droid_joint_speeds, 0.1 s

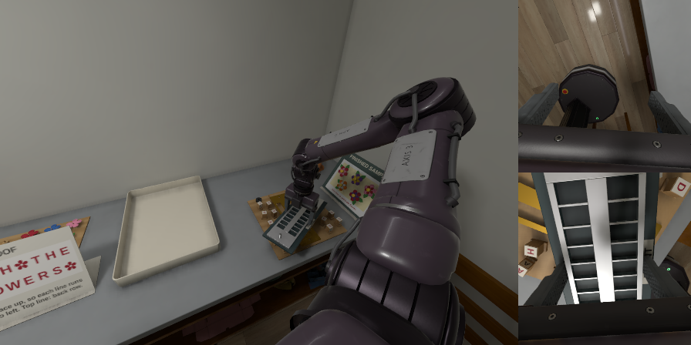R joints -10 116 -29 100 -47 19 10, 342 -558 102, 0 0 -100, -100 -6 0, 90. L joints 154 42 -147 113 -67 36 -172, 444 266 293, 0 0 -100, 67 -75 0, 110. Torso joints 739. Base. Camera 114 -71 667, 54 -61 -58, -75 -66 0

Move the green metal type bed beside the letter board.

[-0.57, 0.01, 0.73, 0.03, -0.08, -0.08, -0.38, 0.28, -0.01, -0.01, 0.00, -0.01, 0.00, 0.00, 0.00, 0.00, 0.000, 0.000, 0.000, 0.00]
